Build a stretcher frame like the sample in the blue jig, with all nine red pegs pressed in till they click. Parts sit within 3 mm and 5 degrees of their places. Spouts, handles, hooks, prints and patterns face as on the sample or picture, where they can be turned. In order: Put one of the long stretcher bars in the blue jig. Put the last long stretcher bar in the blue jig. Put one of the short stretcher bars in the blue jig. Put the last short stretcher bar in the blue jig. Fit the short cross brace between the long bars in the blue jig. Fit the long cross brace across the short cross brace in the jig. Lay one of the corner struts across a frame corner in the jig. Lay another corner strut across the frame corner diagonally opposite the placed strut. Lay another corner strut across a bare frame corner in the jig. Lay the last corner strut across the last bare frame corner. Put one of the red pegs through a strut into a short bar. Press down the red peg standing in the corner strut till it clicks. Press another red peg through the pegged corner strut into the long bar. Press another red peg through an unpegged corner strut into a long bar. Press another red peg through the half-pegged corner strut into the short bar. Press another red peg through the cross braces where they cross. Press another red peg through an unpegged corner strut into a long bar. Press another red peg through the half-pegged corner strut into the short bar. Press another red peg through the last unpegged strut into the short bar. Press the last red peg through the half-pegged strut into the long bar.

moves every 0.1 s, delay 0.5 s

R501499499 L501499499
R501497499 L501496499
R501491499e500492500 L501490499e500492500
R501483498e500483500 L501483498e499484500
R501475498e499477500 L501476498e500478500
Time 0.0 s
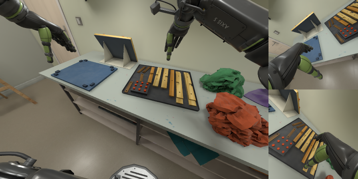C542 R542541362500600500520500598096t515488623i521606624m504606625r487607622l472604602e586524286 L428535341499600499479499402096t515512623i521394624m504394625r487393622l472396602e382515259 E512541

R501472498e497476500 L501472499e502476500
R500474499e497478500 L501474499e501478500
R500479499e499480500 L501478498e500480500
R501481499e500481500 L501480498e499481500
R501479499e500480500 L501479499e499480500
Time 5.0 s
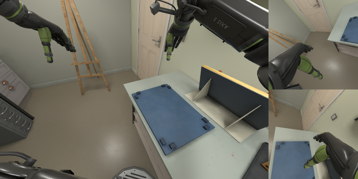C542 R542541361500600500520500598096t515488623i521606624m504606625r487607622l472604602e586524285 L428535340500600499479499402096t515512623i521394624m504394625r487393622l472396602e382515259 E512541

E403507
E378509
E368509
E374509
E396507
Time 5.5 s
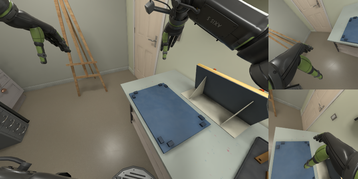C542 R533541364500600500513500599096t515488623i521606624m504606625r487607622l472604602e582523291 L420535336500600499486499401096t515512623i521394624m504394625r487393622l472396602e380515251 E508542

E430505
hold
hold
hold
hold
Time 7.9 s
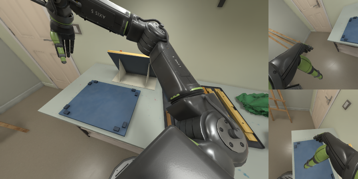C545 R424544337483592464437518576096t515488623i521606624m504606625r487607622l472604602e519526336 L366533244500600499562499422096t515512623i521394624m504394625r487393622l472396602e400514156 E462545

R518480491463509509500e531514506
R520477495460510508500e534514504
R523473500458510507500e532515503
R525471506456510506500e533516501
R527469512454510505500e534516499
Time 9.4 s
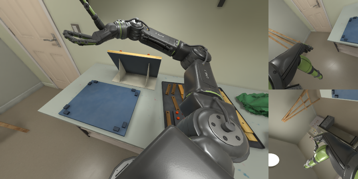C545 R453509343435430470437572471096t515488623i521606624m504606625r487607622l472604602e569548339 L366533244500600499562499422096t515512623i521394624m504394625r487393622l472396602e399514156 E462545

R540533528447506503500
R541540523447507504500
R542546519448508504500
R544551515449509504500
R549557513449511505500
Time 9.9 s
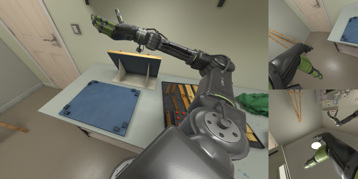C545 R474514368438441551428518433096t515488623i521606624m504606625r487607622l472604602e589552328 L366533244500600499562499422096t515512623i521394624m504394625r487393622l472396602e399514156 E462545

R557563513449515505500
R568568513450520505500
R582571512452524505500e519493460
R595572508456528504500e517490459
R605568502461531503500e513487461
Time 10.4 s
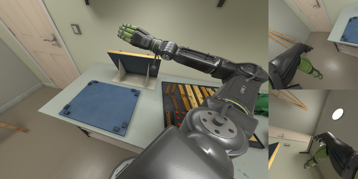C545 R496540382449509586421454458096t515488623i521606624m504606625r487607622l472604602e604552312 L366533244500600499562499422096t515512623i521394624m504394625r487393622l472396602e399514156 E462545

R613567494465533501500
R619570487466533500500m500485504r499485506
R627572484465535500500m499497501r491469520l498492507
R468488519506491500500r491443545l499496503 B500500500
Rr494444542
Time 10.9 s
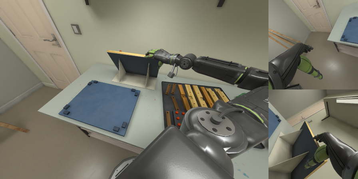C545 R536578388473574561428442539096t515488623i521606624m504613624r487610621l472604602e615548292 L366533244500600499562499422096t515512623i521394624m504394625r487393622l472396602e399514157 E462545

R443470510508487498500r498486506
Rr499502500
Rr500506499l500501500
Rm500501499
R500500502
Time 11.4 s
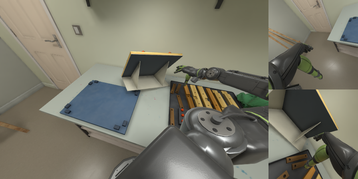C545 R574596385486588545452454574096t515487623i521605624m504605626r489617617l472605602e618548279 L367533246500600499562499421096t515512623i521394624m504394625r487393622l472396602e398512160 E462545

hold
Rm500501500
Rm500501500
hold
hold
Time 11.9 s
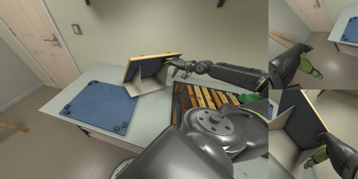C545 R560589385483585550443450565096t515488623i521606624m504605626r487606622l472604603e618546282 L366533244500600499562499422096t515512623i521394624m504394625r487393622l472396602e399514158 E462545

hold
R500499498
R501499496
R502500494
R503500492
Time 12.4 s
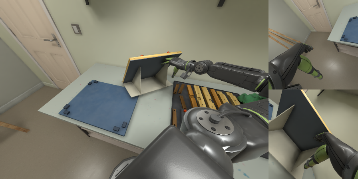C545 R560589385482585550443450565096t515488623i521606624m504606625r487607622l472603603e618546281 L366533244500600499562499422096t515512623i521394624m504394625r487393622l472396602e399514157 E462545

R503499491
R503498491
R505498489499500500500
R506497486498501501500
R507494483498502502500
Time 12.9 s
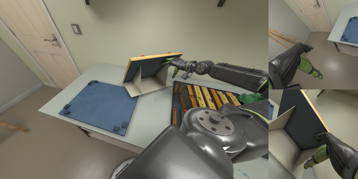C545 R561589384482585550443450565096t515488623i521606624m504606625r487607622l472603603e618546279 L366533244500600499562499422096t515512623i521394624m504394625r487393622l472396602e399514157 E462545

R508492480498502502500
R509491479498502503500
R508490480498503503500
R504483484497503503500
R498474488496504504500
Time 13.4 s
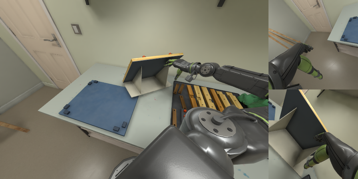C545 R563588378482585549444450566096t515488623i521606624m504606625r487607622l472603603e619547272 L366533244500600499562499422096t515512623i521394624m504394625r487393622l472396602e399514157 E462545

R491464493496505505500
R485456497495505505500t500501500m500499500r501498500l499500500
R483451499495506506500t500508502i500496501m500497500e491459500
R482452499495506506500t500504501m500495500r500496500l500499501e490463501
R482462503496504505500t500514503i500494502m500496501e494479507
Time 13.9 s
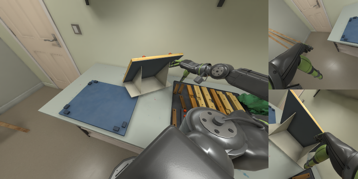C545 R567583367480586547450450570096t515488623i521606624m504606625r487607622l472603603e619547260 L366533244500600499562499422096t515512623i521394624m504394625r487393622l472396602e399514157 E462545

R482472508498503504500t500503500i500496500m500495500r500496500l500498501e498493515
R481484514499502502500t500509501i500494501m500498500r500496500e498493521
R480493519t500499499i500498499m500496500
R479498521t500501500i500501500m500499500r500496500l500497502
R479499521t500516501i500492501m500494500r500494500l500495502
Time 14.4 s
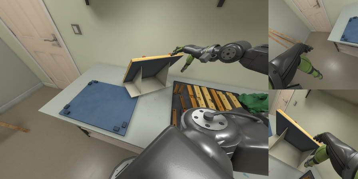C545 R561561364476588541462453579095t515493624i521602625m504604625r488604622l472601604e615528258 L366533244500600499562499422096t515512623i521394624m504394625r487393622l472396602e399514157 E462545

R479498520t500502499i500496500r500497500l500498501
R480498519i500498499m500495500r500496500l500495502
R484498516t500496499i500500499m500495500r500496500
R489499511i500497500
R494499506t500511500i500495500r500497500
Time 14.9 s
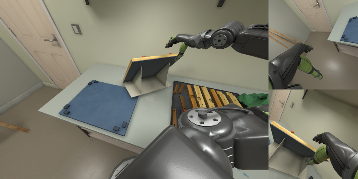C545 R551552371475588539466454582083t515500625i521597626m504598625r487598622l472599605e613522270 L366533244500600499562499422096t515512623i521394624m504394625r487393622l472396602e399514157 E462545

Rt501522499i500490501m500496500
Rt500503500i500498500m500498500
Rt500491500i500502500m500501500
Rt499486500m500502500
Rm500501500
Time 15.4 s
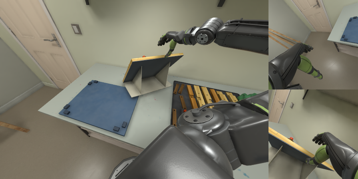C545 R542552380475588539466454582072t515504625i521592626m504591625r488591622l473592608e610518282 L366533244500600499562499422096t515512623i521394624m504394625r487393622l472396602e399514157 E462545

hold
R499498501
hold
hold
R500500500
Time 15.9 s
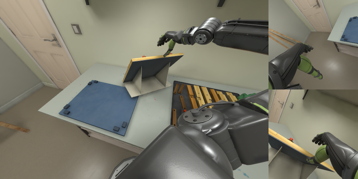C545 R542552381475588540466453582067t515507625i521589626m504589625r488590622l473592608e609518282 L366533244500600499562499422096t515512623i521394624m504394625r487393622l472396602e399514157 E462545

hold
hold
hold
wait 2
R499504501t500503500m500499500r500498500l500498501
R498510503t501516500i500494500m500496500r500496500l500496501
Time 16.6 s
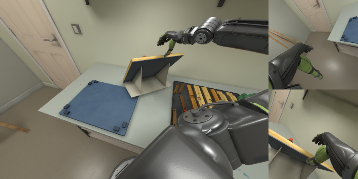C545 R542551381475588540466453582069t515505625i521589626m504589625r488590622l473592608e609518283 L366533244500600499562499422096t515512623i521394624m504394625r487393622l472396602e399514157 E462545

R498517505501501501500t500503500i500497500
R498520507t500502500i500497500m500495500r500496500l500496500
R497520507t500499500m500499500r500497500
R496518507501500501500t501513499i500495500m500497500r500496500l500497500
R496515506t500501500i500497500m500497500l500498500
R496512506t500501500i500496500m500495500r500496500l500496500
R497511506t499499500i500499500m500499500
R496512505t500513498i500494499m500498499r500496500l500497500
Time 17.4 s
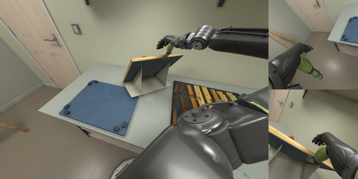C545 R541558383474588541467452582059t515511625i521585626m504585625r488586622l473587609e610520285 L366533244500600499562499422096t515512623i521394624m504394625r487393622l472396602e399514157 E462545

R496511505t500504499i500497499r500497500l500497500
R496511506t501520496i500488498m500492499r500495500l500496500
R497508505t500496501i500497500m500496501
R498506503m500496501
R499503501t499490502
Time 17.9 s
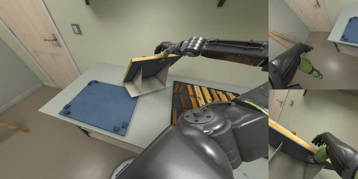C545 R539566386473587541468451581050t515516625i521581626m504581625r488580622l473582609e611527291 L366533244500600499562499422096t515512623i521394624m504394625r487393622l472396602e399514157 E462545

hold
hold
Rt500506500i500496501m500495500r500494500l500495500
hold
Rt500506500i500495500m500495500r500494500l500495500
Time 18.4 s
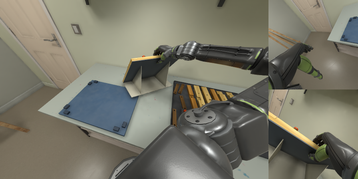C545 R538571389473587541468451581036t515524624i521574625m504575625r488575622l473577609e611532294 L366533244500600499562499422096t515512623i521394624m504394625r487393622l472396602e399514157 E462545

Rt500505500i500493500m500495500r500494500l500495500
Rt500505500i500493500m500495500r500499500l499495500
Rt500502500i500499500m500499500r500498499l500494500
Rt502524492i500488496m500494497r500495498
Rt506545478i499476491m500488495r500493498
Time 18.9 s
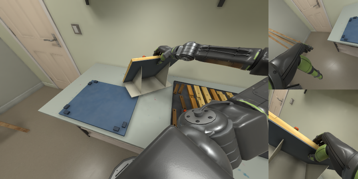C545 R537571389473587541468451581033t515524625i521572626m504571625r488570622l473573609e611532295 L366533244500600499562499422096t515512623i521394624m504394625r487393622l472396602e399514157 E462545

Rt509556462i499468484m500483492r501491497l500496499
Rt509555464i499468485
Rt509555463i499466484m501481492
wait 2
Rm501482493
hold
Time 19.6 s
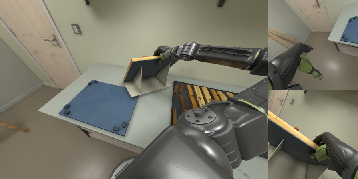C545 R537572389473587541467451581024t515528624i521567626m504568625r487568622l472567609e611532295 L366533244500600499562499422096t515512623i521394624m504394625r487393622l472396602e399514157 E462545

hold
hold
hold
R500498500
R500496500
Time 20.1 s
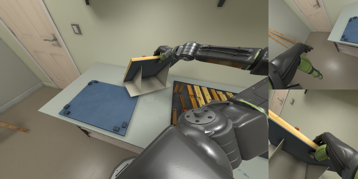C545 R537572389473587541467451581024t516528624i521567625m504567625r488567621l472566609e611532295 L366533244500600499562499422096t515512623i521394624m504394625r487393622l472396602e399514157 E462545

R500493500
R500490500
R500488499
R500487498
R500488498
R500488498
Rt505555463r500493498l501497500
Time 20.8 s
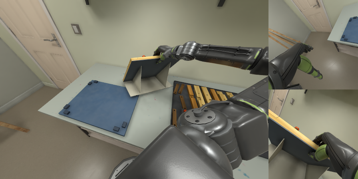C545 R537571389474587541467452581024t516528625i521567625m504567625r488567621l473566609e611532294 L366533244500600499562499422096t515512623i521394624m504394625r487393622l472396602e399514156 E462545

R500494498501501500500
hold
hold
hold
hold
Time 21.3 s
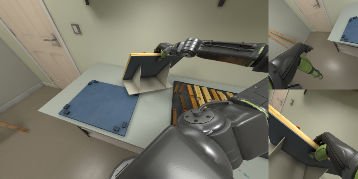C545 R537567389473587541467452582024t518529624i521568626m504567625r488566621l472565609e610529294 L366533244500600499562499422096t515512623i521394624m504394625r487393622l472396602e399513156 E462545

R500495498
R500494497t503554463i499464483m501481491l502497499
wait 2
Rl501498500
hold
R500495499502501500500
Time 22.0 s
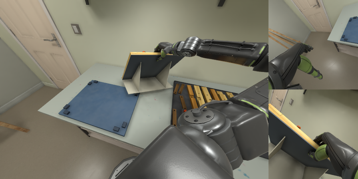C545 R537567388474588541468452582024t518529624i521568626m504567626r487566621l473564609e610529294 L366533244500600499562499422096t515512623i521394624m504394625r487393622l472396602e399513156 E462545

R499494499502501499500
R497492498503502498500
R496490498503503496500
R495488498504503495500
R495488498504503495500t503554464
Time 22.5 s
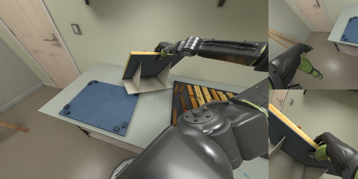C545 R537566388474587541468452582024t517529624i520568626m505567625r487566621l473564609e610529293 L366533244500600499562499422096t515512623i521394624m504394625r487393622l472396602e399513156 E462545

R494488498504503496500
R495488498504503496500
R495489498504503496500
R497490498504503497500
R498492498
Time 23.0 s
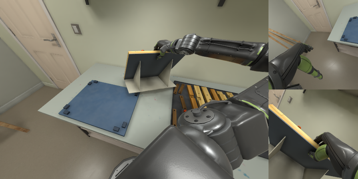C545 R536564388481587545468451581023t517529624i520568626m505567625r487566621l473565609e610530295 L366533244500600499562499422096t515512623i521394624m504394625r487393622l472396602e399514156 E462545

Rt502554465r501494499l500497499
R499496498502500500500
hold
Rt501554465r501492498
hold
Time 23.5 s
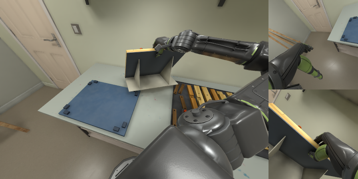C545 R535560388490586549469450581024t517529624i520568626m505567625r487566621l473565609e609532299 L366533244500600499562499422096t515512623i521394624m504394625r487393622l472396602e399514156 E462545

hold
R496496500502501499500
R492496501502503499500
R488497503502506499500
R485497504503508499500
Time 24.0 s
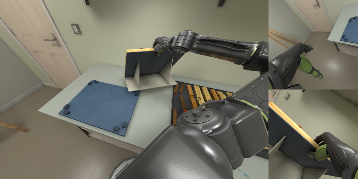C545 R534560388490586550469450581024t517529624i520568626m505567625r488566622l473565609e609533299 L366533244500600499562499422096t515512623i521394624m504394625r487393622l472396602e399514156 E462545

R484497504503509499500
R484497504503508499500
R485497504503508500500
R485498504503509500500
R485497503503509499500
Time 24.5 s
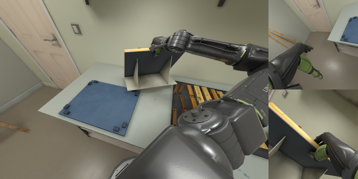C545 R531560390495586551473450582024t516529624i520568626m505567625r488566622l473565609e607537304 L366533244500600499562499422096t515512623i521394624m504394625r487393622l472396602e399514156 E462545

R484497503503508498500
R484497503503508498500
R484497503503508499500
R484497505503508499500
R483498507503507499500
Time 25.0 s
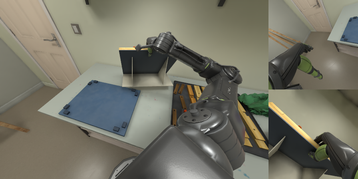C545 R523561393503585552487448585024t516529624i520568626m505567625r488566622l473565609e595560322 L366533244500600499562499422096t515512623i521394624m504394625r487393622l472396602e399513156 E462545

R482500510503506499500t500554465m499481491r501491497l502497499
R481500512502506499500
R481500513502506500500
R481500513502505500500
R481500513502505499500i500465483l501498500
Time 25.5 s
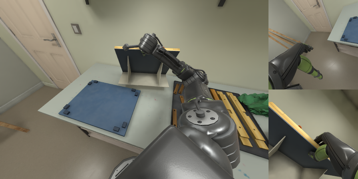C545 R515562396513584552498447585024t516529624i520568626m505567625r488566622l472565609e576572333 L366533244500600499562499422096t515512623i521394624m504394625r487393622l472396602e399514156 E462545

R481500512502506499500
R481500512502506499500
R482500512502505500500
R486499510502504500500
R490498507502503499500
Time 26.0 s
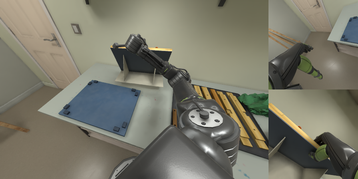C545 R506564404519584551507447585024t514528624i519568626m503567625r488566622l473566609e560575338 L366533244500600499562499422096t515512623i521394624m504394625r487393622l472396602e399514156 E462545

R495497502
Rt504555465i498467484
hold
hold
hold
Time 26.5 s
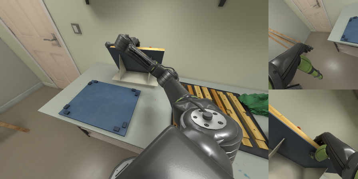C545 R497566411523584549515447584024t513528624i521567626m503567625r488567622l473567609e546575340 L366533243500600499562499422096t515512623i521394624m504394625r487393622l472396602e400514156 E462545

Rt506555465i497468485m502482492l500496499
hold
hold
R501496498
R501497498
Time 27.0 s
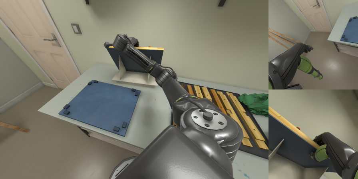C545 R496566412524584549516447583024t512527624i523566625m503567625r488567622l473568609e543575341 L366533243500600499562499422096t515512623i521394624m504394625r487393622l472396602e399514156 E462545

hold
R501496498
hold
hold
R500497498t507555465i498467484r500490497
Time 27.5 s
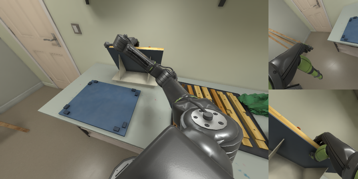C545 R496566412524584549516447583024t512528624i521567625m504567625r488567622l472568609e544575341 L366533243500600499562499422096t515512623i521394624m504394625r487393622l472396602e400514156 E462545

R500498498502501499500
R499499497
R499501497503502499500
R499502496504502500500
R499502496503502500500
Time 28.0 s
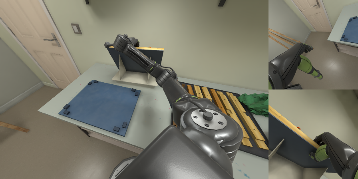C545 R496566412524584549516447583024t512527624i521567625m504567625r488567622l472568609e544575341 L366533243500600499562499422096t515512623i521394624m504394625r487393622l472396602e399514156 E462545

R500501496503502499500
R500502497503503499500t508555465l500496500e499500500
R499502497503502500500
R500501497503502500500
R500501497r501490497l500495499
